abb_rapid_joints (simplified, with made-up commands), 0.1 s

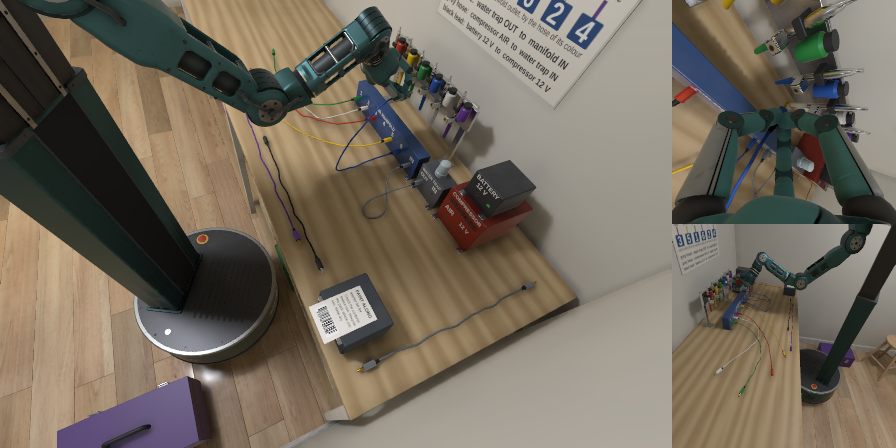R joints -33 38 81 24 -89 60, 608 362 944, 72 24 -65, 62 -64 46, 0, tips 0 -10 149, 0 0 145, -9 5 150. Torso joints 644. Base. Camera 441 -419 1432, 3 55 -84, 99 9 9
MoveAbsJ [-32.9,37.6,81.4,24.3,-89.3,60.0], v10, fine, tool0;
g_MoveTo 0.0;
Set_thumb [0.0,-10.5,149.1];
Set_index [0.2,0.1,145.2];
Set_middle [-9.4,5.4,150.3];
Set_torso [644.1];
Set_base [0.0,0.0,0.0];

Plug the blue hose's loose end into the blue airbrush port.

MoveAbsJ [-33.0,38.6,79.4,24.5,-88.3,59.5], v80, fine, tool0;
g_MoveTo 24.7;
Set_thumb [0.0,12.5,134.1];
Set_index [-20.3,-11.9,126.2];
Set_middle [21.6,-12.6,123.3];
Set_base [0.1,0.0,0.0];
